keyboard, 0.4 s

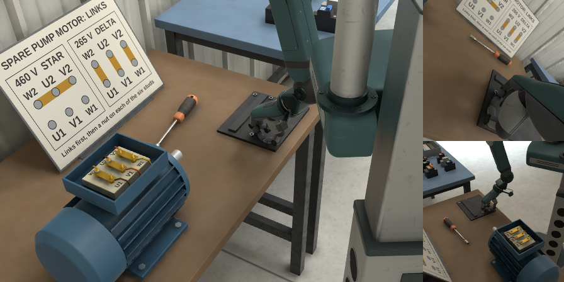R 80 862 1025, 0 100 0, -70 -1 71, 0, tips 18 35 106, 19 55 108, 7 44 69. Base. Camera 868, -4 64 77, 100 6 0

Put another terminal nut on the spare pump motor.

> r6 middle 0 0 -3
